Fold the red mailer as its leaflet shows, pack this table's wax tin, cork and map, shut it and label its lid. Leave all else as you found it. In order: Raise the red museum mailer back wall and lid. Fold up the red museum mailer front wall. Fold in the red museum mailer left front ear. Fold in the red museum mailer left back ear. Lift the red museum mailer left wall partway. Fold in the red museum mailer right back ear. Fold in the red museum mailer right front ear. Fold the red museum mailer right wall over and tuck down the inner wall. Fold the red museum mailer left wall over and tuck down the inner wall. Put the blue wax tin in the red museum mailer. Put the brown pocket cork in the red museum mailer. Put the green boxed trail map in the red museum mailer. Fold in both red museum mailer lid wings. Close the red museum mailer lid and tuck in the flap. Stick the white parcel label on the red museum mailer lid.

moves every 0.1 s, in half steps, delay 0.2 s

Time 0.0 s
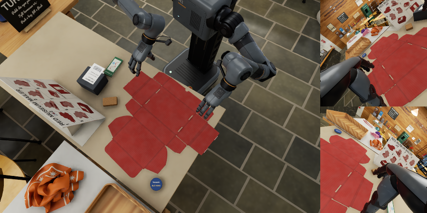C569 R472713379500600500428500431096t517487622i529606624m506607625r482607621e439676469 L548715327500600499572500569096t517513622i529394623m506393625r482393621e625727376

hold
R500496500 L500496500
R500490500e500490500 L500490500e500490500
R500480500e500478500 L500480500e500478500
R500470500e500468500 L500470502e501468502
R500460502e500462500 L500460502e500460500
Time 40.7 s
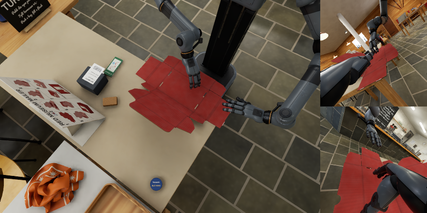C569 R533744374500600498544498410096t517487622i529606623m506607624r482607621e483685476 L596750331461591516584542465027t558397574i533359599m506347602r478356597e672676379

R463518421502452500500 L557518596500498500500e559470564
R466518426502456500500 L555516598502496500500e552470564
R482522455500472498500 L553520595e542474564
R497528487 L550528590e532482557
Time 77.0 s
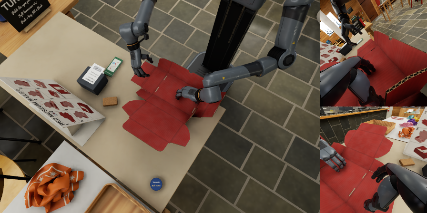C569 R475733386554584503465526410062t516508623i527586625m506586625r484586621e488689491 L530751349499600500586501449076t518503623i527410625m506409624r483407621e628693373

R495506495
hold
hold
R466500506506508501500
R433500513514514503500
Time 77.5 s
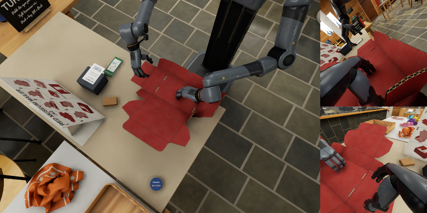C569 R474733386554584503465526410062t516508623i527586625m506586625r484586621e488689491 L530751349499600500586501449076t518503623i527410625m506409624r483407621e628693373

R423506496516516502500
R430514473516516502500
R440522449512512501500
R448526434509508498500
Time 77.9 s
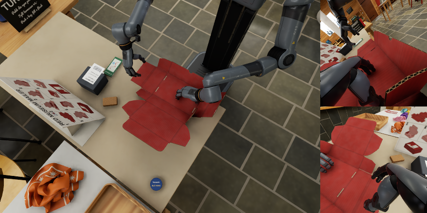C569 R459734384554584506454535418062t516508623i527586625m506586625r484586621e484686484 L530751349498600500586501449076t518503623i527410625m506409624r483407621e628693373

R454528433504504491500
R458528436499498485500
R475528441496496485500
R501526445496496485500
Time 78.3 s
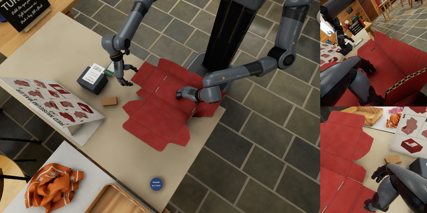C569 R450739373560580507456540420062t516508623i527586625m506586625r484586621e482679462 L530751349499600500586501449076t518503623i527410625m506409624r483407621e628693373

R520526449497496487500
R544518455498498491500
R564512466e510526517
R553512502499502496500e500548562
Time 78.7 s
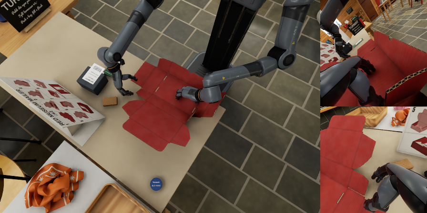C569 R455742361567574507462542417062t516508623i527586625m506586625r484586621e486672444 L530751349499600500586501449077t518503623i528410625m506409624r483407621e628693373

R532510537496504491500
R522498546495508486500
R526484537494508484500
R536476523494508484500
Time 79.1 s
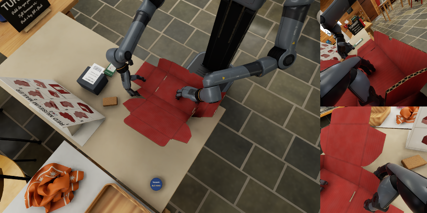C569 R466742367572569502462542418062t516508623i527587625m506586625r484586621e486682460 L530751349499600500586501449076t518503623i527410625m506409624r483407621e628693373

R543474510493506486500
R548476497487502495500
R551484485480500506500
R554496474483496521500i500498500
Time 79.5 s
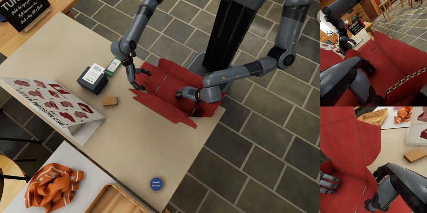C569 R474737369576565495462539416062t516508623i527587625m506586625r484586621e488688472 L530751349499600500586501449076t518503623i527410625m506409624r483407621e628693373

R552506463487490536500
R548518456495488548500
R540528454501488556500i500500501
R529532458505490557500i500501501
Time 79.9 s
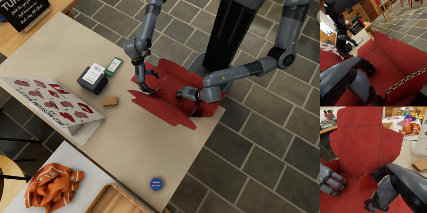C569 R486739362554584493459519411061t516508623i527584624m506586625r484586621e492693475 L530751349499600500586501449076t518503623i527410625m506409624r483407621e628693373

R521532466505492555500
R512524476505494540500i500501500
R504516484501498523500
R498510491500500508500i500501499
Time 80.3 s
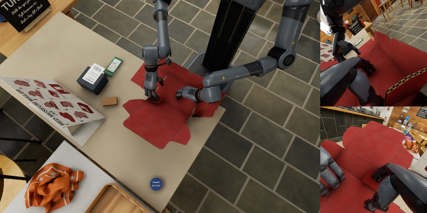C569 R489744356525597497459508409061t516508623i527585625m506586625r484586621e496694469 L530751349499600500586501449077t518503623i528410625m506409624r483407621e628693373

R494502501502500499500i500502499m500501500
R466474521505498481500
R434442544505498460500i500501500
R419444556506494458500
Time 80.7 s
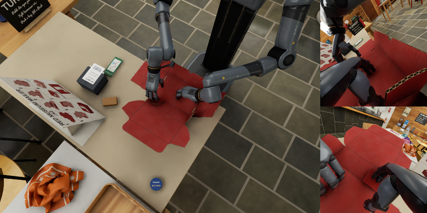C569 R487742358527596499459510409062t516508623i527586624m506586625r484586621e494693470 L530751349499600500586501449077t517502623i528410625m506409624r483407621e628693373

R420464559506492468500
R420480559506492477500
R425482556505492479500
R450490535503496486500
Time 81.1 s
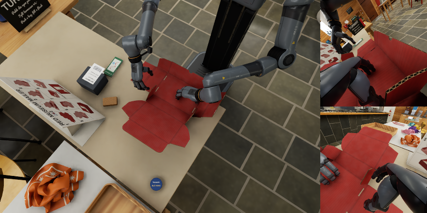C569 R471732371549587504468522408062t516508623i527587625m506586625r484586621e485686476 L530751349499600500586501449077t517503623i528410625m506409624r483407621e628693373

R479498511
hold
hold
R485512537494514499500
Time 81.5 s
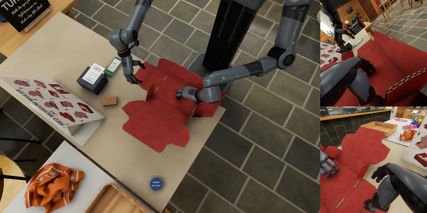C569 R465731376554584506471525408062t516508623i527587625m506586625r484586621e483684477 L530751349499600500586501449077t517503623i527410625m506409624r483407621e628693373

R476522581486530499500
R495530598482538498500
R525532592480538497500
R541532586480538497500
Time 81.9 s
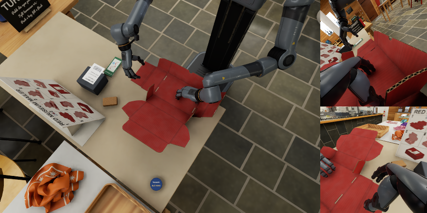C569 R463734389554583489455518413062t516508623i527587625m506586625r484586621e488688496 L530751349499600499586501449076t518503623i528410625m506409624r483407621e628693373

R545532585480538497500
R549534586480538497500
R553536579482536498500
R562538540482534498500
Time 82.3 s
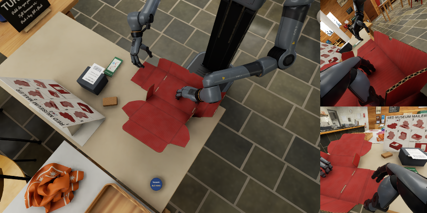C569 R474741410547578459430505429062t516508623i527587625m506586625r484586621e510692522 L530751349499600500586501449077t518503623i527410625m506409624r483407621e628693373

R569536496484530496500
R559520452492518498500
R540502427
R505490429497498497500
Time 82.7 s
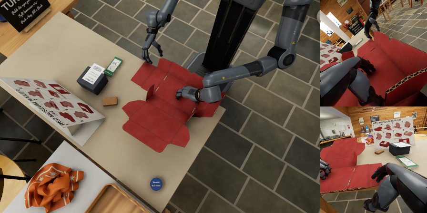C569 R487746407539573444418500442062t516508623i527587625m506586625r484585621e536698523 L530751349498600499586501449077t517502623i528410625m506409624r483407621e628693373

R475484442495494495500
R469478449497490497500
R478478445499486498500
R494478441500486500500t501501501
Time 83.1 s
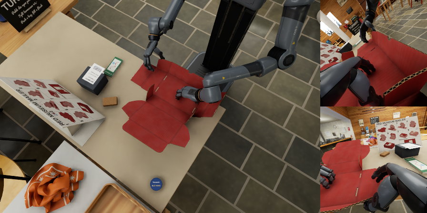C569 R485743396543571444421500439064t516506623i527587625m506586625r484586621e530702514 L530751349499600499586501449077t517502623i528410625m506409624r483407621e628693373

R508482440500486500500
R521486445500486500500t502502501
R530492452500486500500
R540502460500488498500t503502500
